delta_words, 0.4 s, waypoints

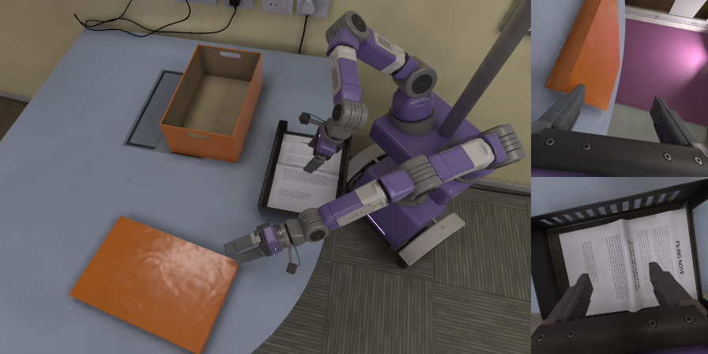R 125 896 603, -34 94 7, 22 0 98, 82. L -98 916 305, -94 18 -29, -17 -98 -6, 94. Camera 1769, -1 86 51, 100 2 0

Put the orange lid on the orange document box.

R right 0 tipaway 0 L left 7 down 21 near 2 ccw 1
